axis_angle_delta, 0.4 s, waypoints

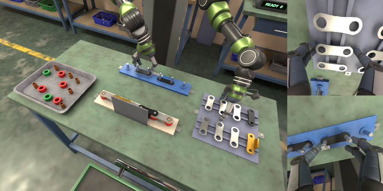R 275 -51 904, -4 -5 -100, -37 -93 6, 63, tips 0 -40 145, 12 46 147, -12 32 146. L 428 344 861, -2 0 -100, 97 -23 -2, 98, tips 0 58 145, 12 -57 146, -12 -57 147. Base. Camera 884 43 1439, -62 -9 -78, -18 98 2

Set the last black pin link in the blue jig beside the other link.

right position: -0.4 0.1 -1.2; rotation: -0.43 0.59 -0.69 0.9; gripper: 4.8; thumb: 0.0 0.9 -0.1; index: 0.0 -1.5 -0.1; middle: 0.0 0.0 0.0
left position: 0.0 0.0 0.0; gripper: 9.7; thumb: 0.0 0.0 0.1; index: 0.0 0.0 0.0; middle: 0.0 0.0 0.0
base: 0.0 0.1 0.0
